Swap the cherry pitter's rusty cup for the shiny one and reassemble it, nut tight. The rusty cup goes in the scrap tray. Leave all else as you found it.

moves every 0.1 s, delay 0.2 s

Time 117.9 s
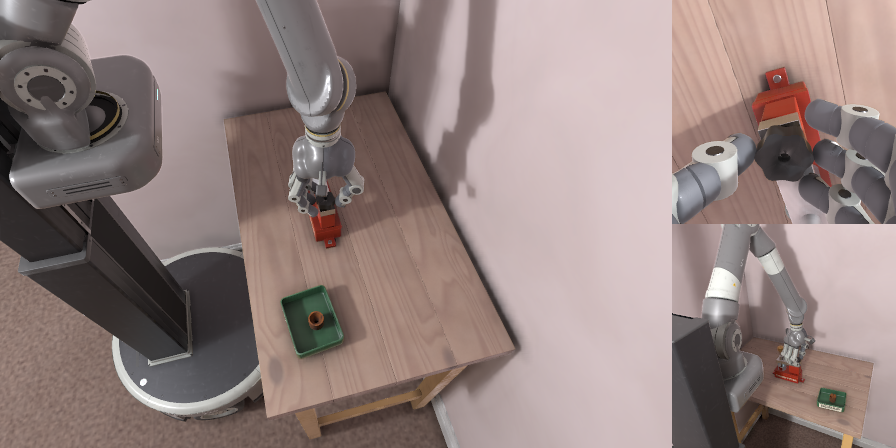C556 R494664375500600500400500497041t500467676i530524678m500532678r470524677e450509398

R500499500500446500500t500505500i500498501m500495500r500498501
R500499499500448500500t500505500i500496501r500496501
R500500500500451500500t500505500i500495500m500494500
R500500500500462500500t500505500m500495500r500497500
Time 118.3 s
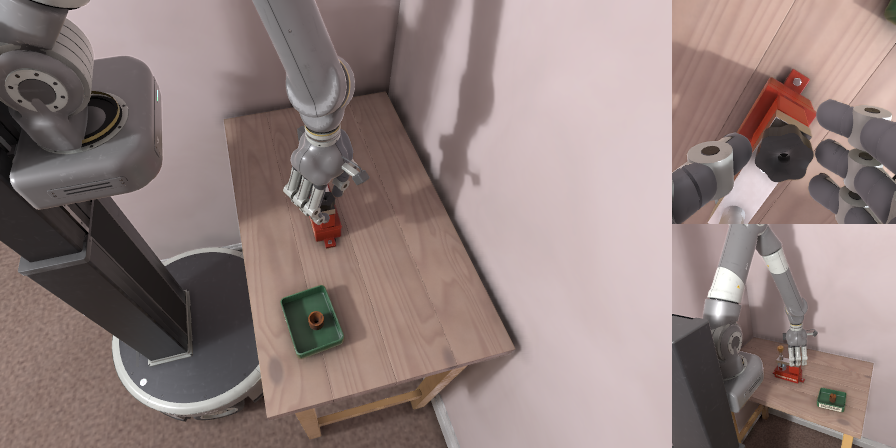C556 R494664375500600500434500424042t500466676i530529678m500532678r470529678e450507388

R500500500500478500500t500508498i500495499m500496499r500496499
R500500500501503500500t500516494i500491497m500492497r500491497
R500500500501525500500t500521492i500489496m500489496r500489496
R500500499500542500500t500517494i500493498m500490497r500493498
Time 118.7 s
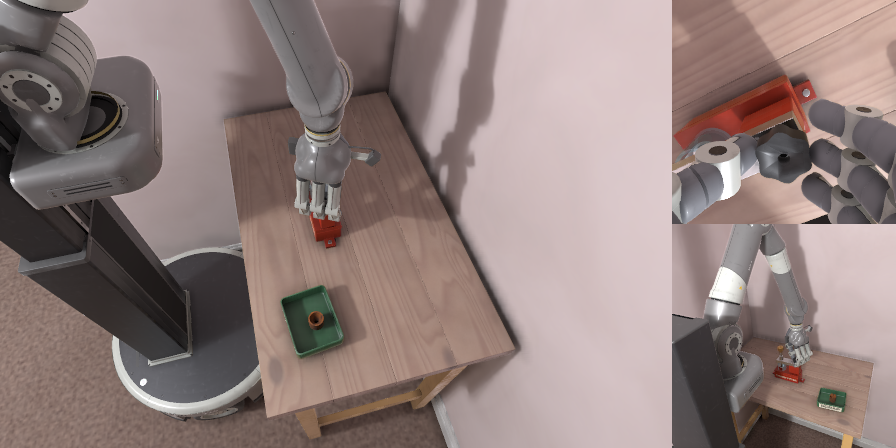C556 R494664375500600500475500403035t500470676i530524678m500528678r470525678e450506383

R499499499500552500500t500514495m500488497
R499499499500555500500t500512497i500500501m500489498r500500501e500502518
R499499499500556500500t500509498i500502501m500491498r500502501
R498499499500556500500t500507498i500503501m500492498r500503501
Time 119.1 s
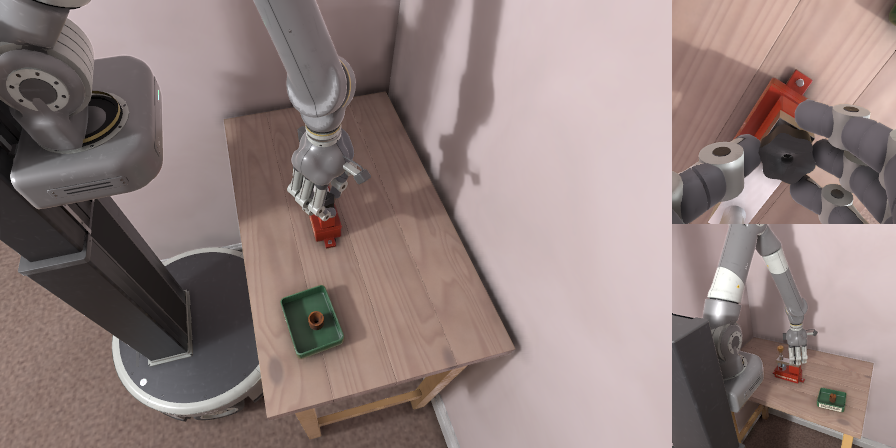C556 R494664376500600500429500430033t500473675i530516675m500530678r470516675e450507389

R498500500500554500500t500505499i500502501m500494499
R498500500500547500500t500502499i500499500m500498500r500499500
R499499500500534500500t500500499i500499499m500501500r500499499
R499500500500500500500t500499500i500501500m500502500r500501500
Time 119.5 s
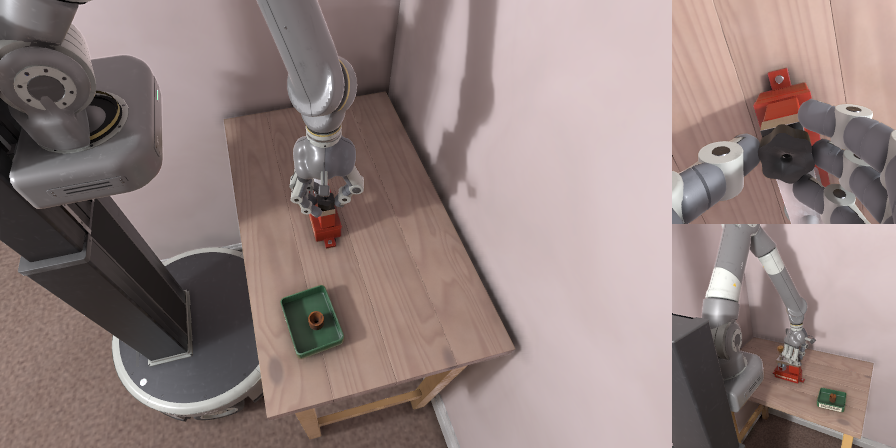C556 R494664375500600500401500513034t500472676i530518676m500530678r470519676e450509398

R499500500500466500500t500498500i500503500m500504500r500503500e500495482
R499499500500450500500t500497500i500505500m500505500r500505500
R500499500500446500500t500493500i500512501r500512501
R500500501500446500500t500493500i500512502m500501500r500512502
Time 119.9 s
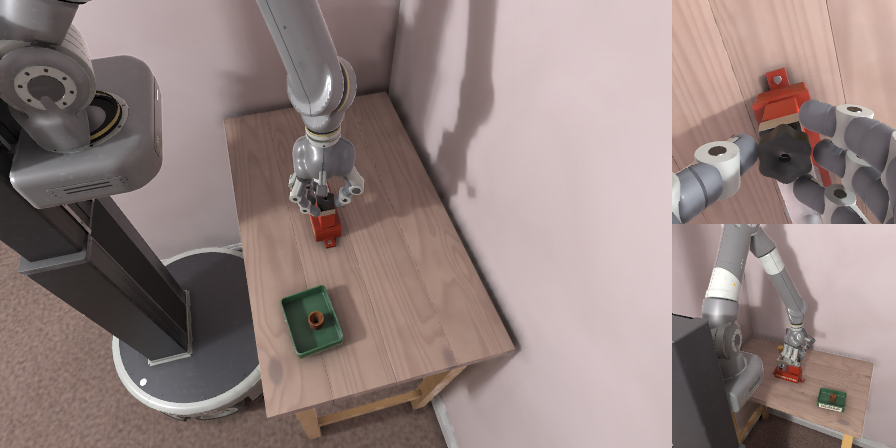C556 R494664375500600500400500497040t500469676i530519676m500532679r470519676e450509398

R500500500500446500500t500503500i500503502m500494499r500502502
R500500499500447500500t500504500i500498501
R500499500500451500500
R500499500500463500500t500505500m500495500
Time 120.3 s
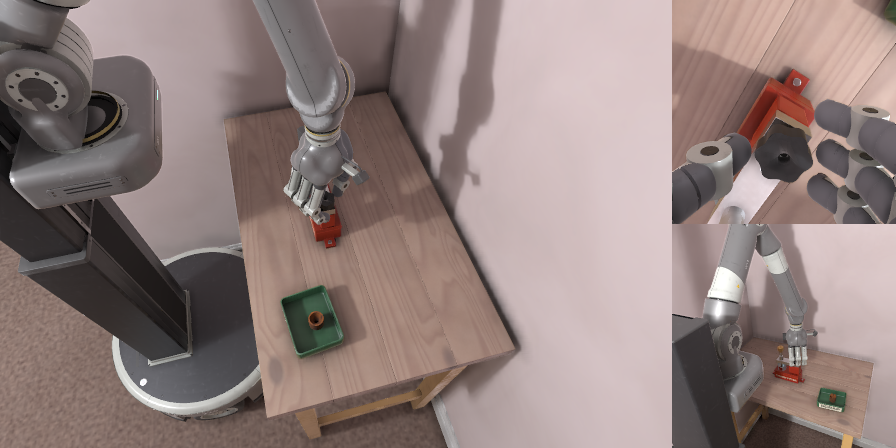C556 R494664375500600499434500424043t500466676i530528678m500532678r470528678e450507389

R500500500500478500500t500505500
R500500500501502500500t500505499i500498500m500498500r500497500e501500496
R500500500501525500500t500514495i500492498m500493498r500492498e500501504
R500501500500542500500t500523491i500488496m500488496r500488496
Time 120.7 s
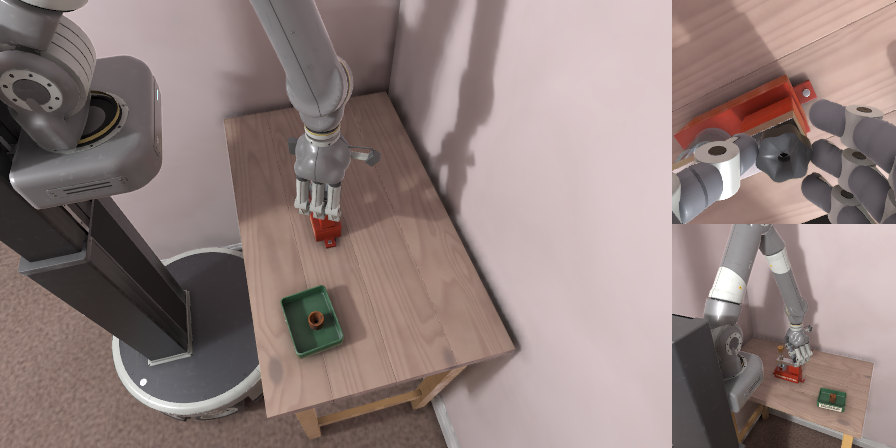C556 R494664375501600500475500403035t500470676i530526678m500529678r470525678e450506383

R500500500500551500500t500519493i500492497m500490497r500492497
R499500499500555500500t500516495i500495499m500488497r500495499
R498500498500556500500t500511497i500500501m500490498r500500501e500503519
R498499499500555500500t500508498i500502501m500491498r500502501
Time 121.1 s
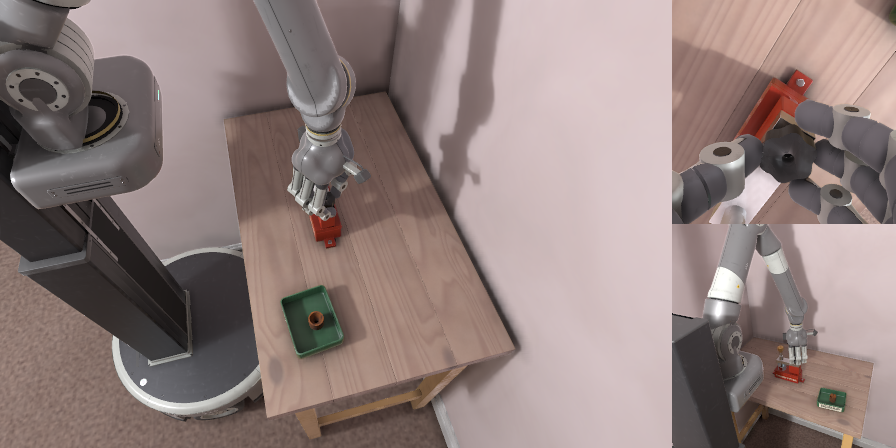C556 R494664376500600500422500438033t500474675i530516675m500530678r470515675e450507389

R498500500500554500500t500505499i500504502m500493499r500504502
R498500500500547500500t500504499i500505501m500494499r500504501
R498500500500536500500t500502499i500504501m500495499r500504501
R499500500500520500500t500501500i500503501r500503501
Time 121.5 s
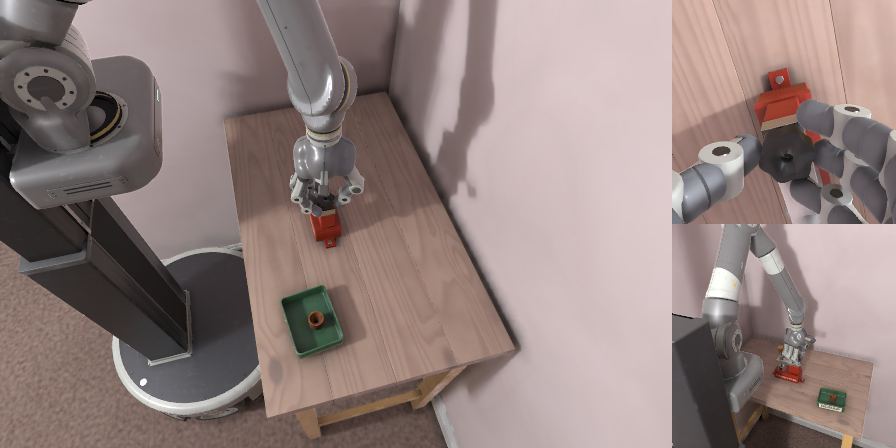C556 R494664375500600500401500514034t500472675i530518676m500530678r470517677e450509398

R499500501500507500500i500502501m500496500r500503501
Rt500504499m500495499r500501500
hold
Rt500504499m500497499
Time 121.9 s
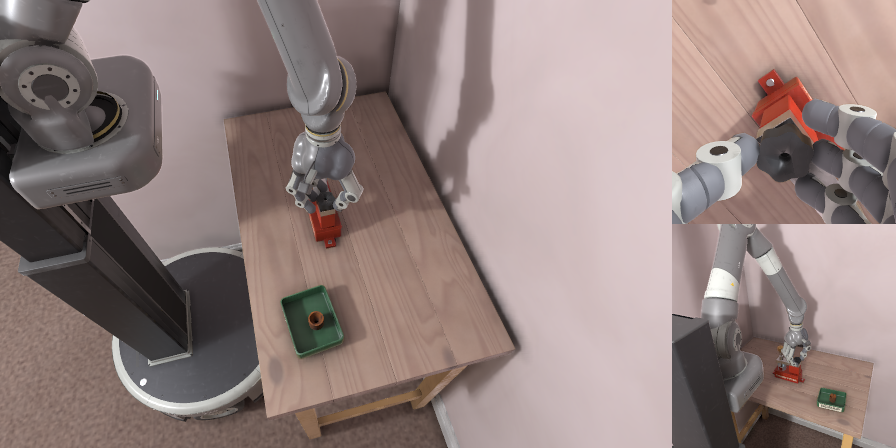C556 R494664375500600500408500539035t500470676i530521677m500529678r470521678e450510403

Rt500501500m500499500
R500500500500495500500t500499500m500501500r500501500
R500500500500478500500t500497500i500502500m500502500r500503500
R500500500500460500500t500496500i500504500m500504500r500504501
R500500500500450500500t500495500i500505500m500505500r500505501e500493475
R500500500500447500500t500495500i500510501m500505500r500510501
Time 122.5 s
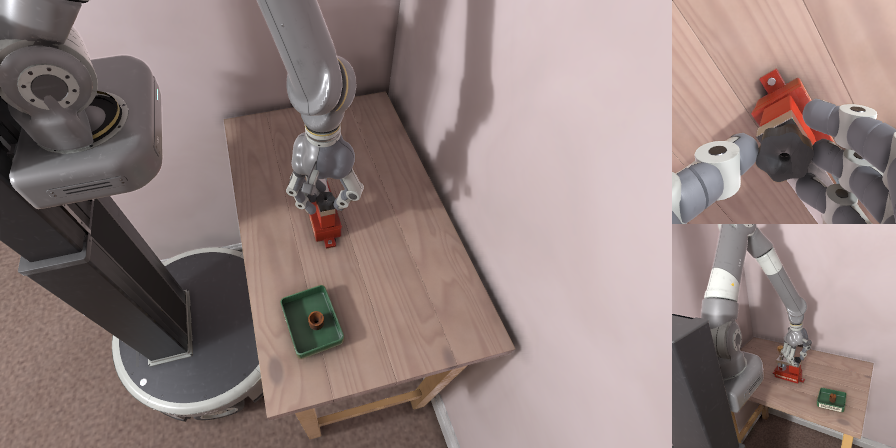C556 R494664375500600500403500525037t500469676i530522678m500530678r470521677e450510401

R500499500500446500500t500498500i500508500m500501500r500509500
R500499500500446500500t500506500i500498500m500495500r500499500
R500500500500447500500t500506500i500495500
R500500500500451501500t500506500i500495500m500494500r500495500
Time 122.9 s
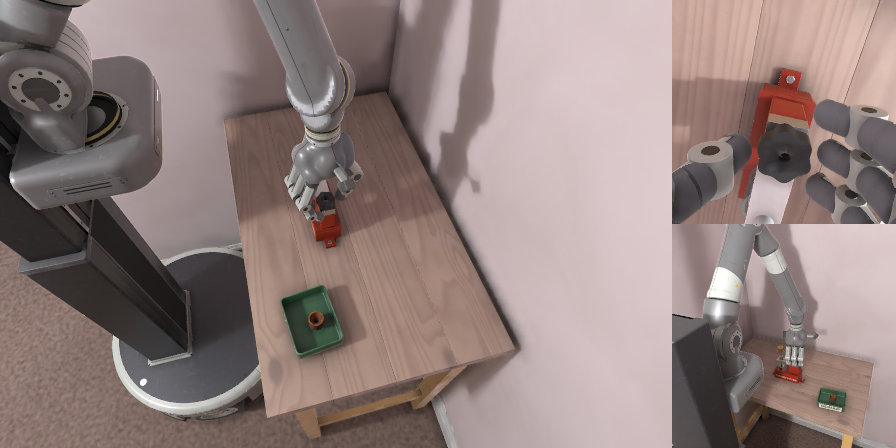C556 R494664375500600499414500448047t500464676i530530678m500535678r470530678e450507391

R500500500500462501500t500504500m500494500
R500500500501478500500t500509497i500497499m500496499r500496499
R500500500501503500500t500517494i500493498m500492497r500492498
R500500499500525500500t500519493i500492497m500490496r500492497
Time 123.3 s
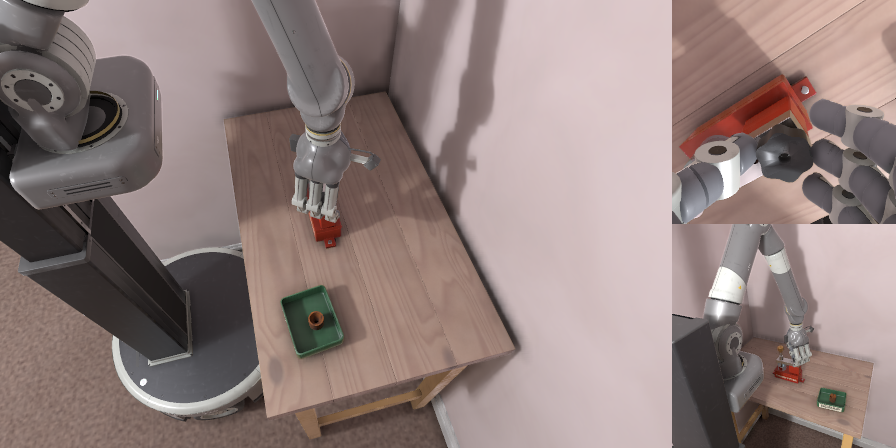C556 R494664375500600499470499405036t500470676i530526678m500529679r470526678e450506384

R500500499500542500500t500515495i500495499m500492498r500496499e500501512
R499499499500552500500t500513496i500497500m500490498r500498500
R499499498500556500500t500510497i500500501m500491498
R498499499500556500500t500508498i500501501m500492499r500501501
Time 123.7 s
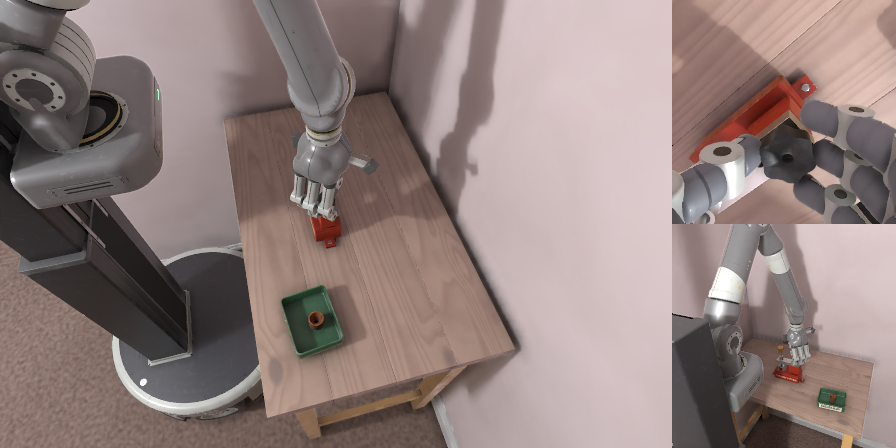C556 R494664376500600500445500417033t500474675i530519676m500530678r470519676e450507386

R498499499500556500500t500506499i500503501m500493499r500502501
R498500499500555500500t500504499m500495499e499505521
R499500500500547500500t500502500i500500499m500499500r500500499
R499500500500533500500t500500499i500499499m500501499
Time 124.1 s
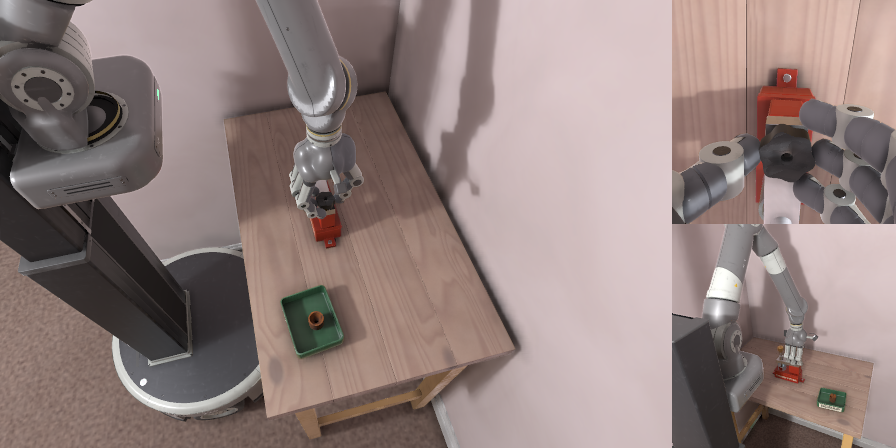C556 R494664375500600500401500485034t500472676i530519677m500530678r470519677e450508396

R499500500500500500500t500499500i500501500m500503500r500501500
R499500500500467500500t500498499i500503500m500504500r500503500
R499499500500450500500t500497499i500505500m500505500r500505500
R500499500500446500500t500494500i500511501m500504500r500511501
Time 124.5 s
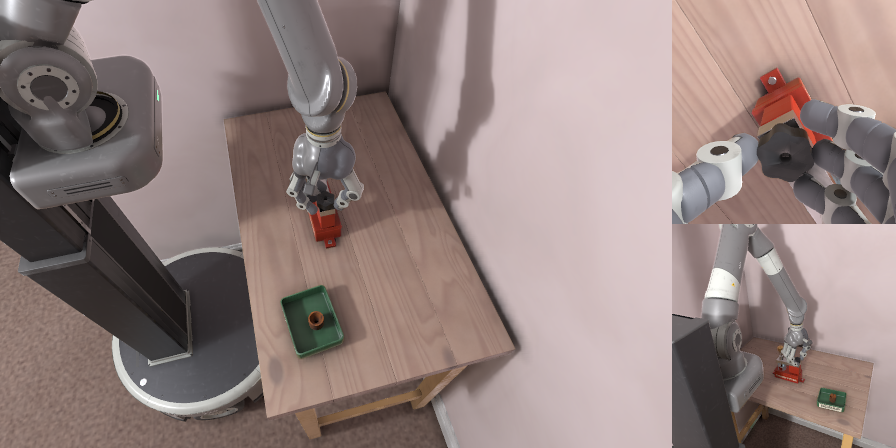C556 R494664375500600500405500530036t500471676i530520676m500530678r470519676e450510400

R500500501500446500500t500494500m500501500r500511502e500494476
R500500500500446500500t500503501i500500502m500495500r500501502
R500500499500447500500t500505500i500497501r500497501
R501499500500451500500t500505500m500494500r500495500
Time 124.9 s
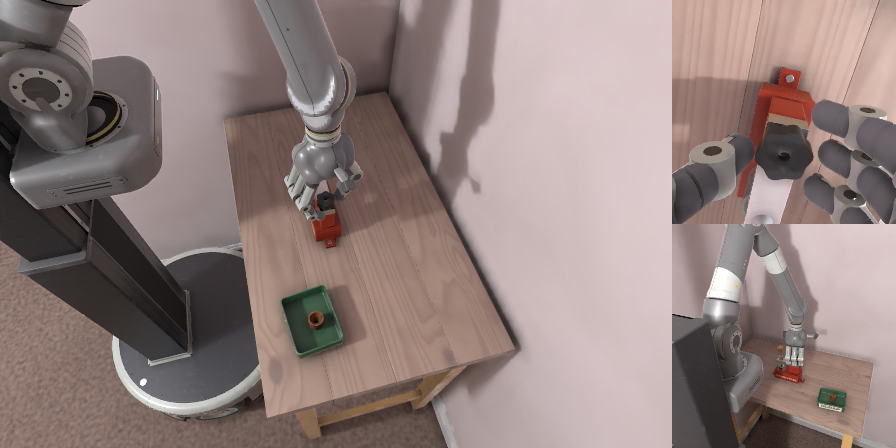C556 R494664375500600500415500448046t500465676i530529677m500535678r470529677e450507391

R500499501500463500500t500505500i500498500m500494500
R500500500501478500500t500503500m500499500
R500500500501502500500t500510497i500495499m500495499r500495499
R500500500500525500500t500517494i500491497m500491497r500491497
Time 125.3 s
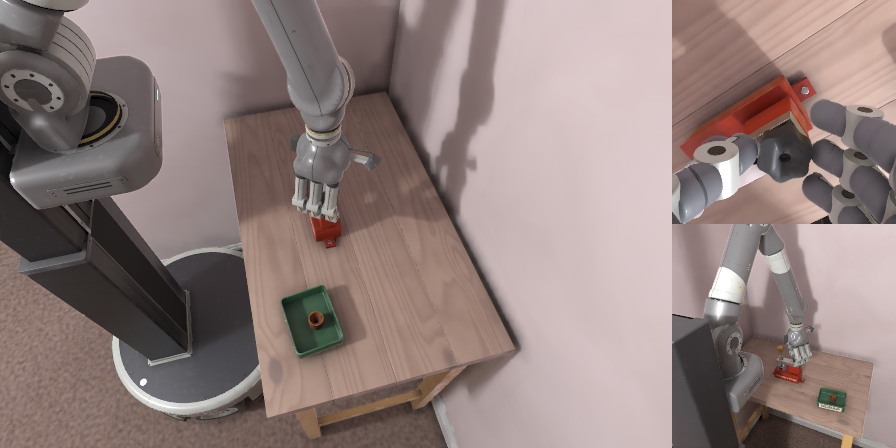C556 R494664375500600499469499405037t500469676i530526678m500529678r470526678e450506384

R500500500500542500500
R499500499500552500500t500514496i500495499r500495499
R499500498500555500500t500510497i500499500m500492498r500499500e500503518
R499500499500555500500t500507498i500502501m500493498r500501501
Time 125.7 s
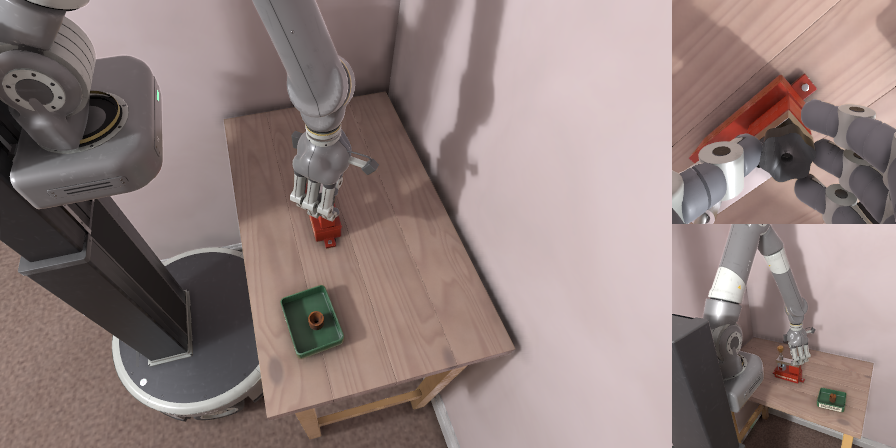C556 R494664376500600500444500417033t500473675i530519676m500530678r470519676e450507387

R498500499500556500500t500505499i500503501m500494499r500503501
R498500500500555500500t500503499i500503501m500495499
R498500500500547500500t500502499i500503501r500503501
R499500500500536500500i500503501m500496499r500503501e499504514
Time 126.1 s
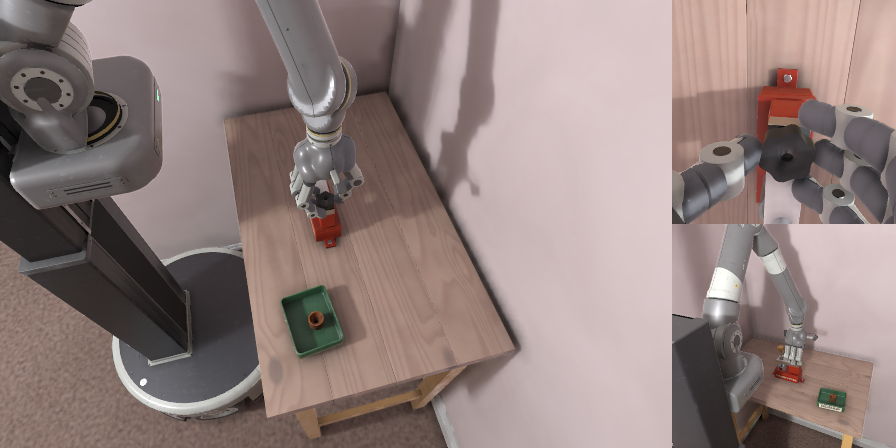C556 R494664375500600500401500485034t500473676i530519676m500530678r470518676e450508395

R499500501500520500500t500503499m500496499
R500500500500507500500t500505499i500500501m500495499r500501500
Rt500507498i500499500m500494499r500499500
Rt500508498i500498499r500498499
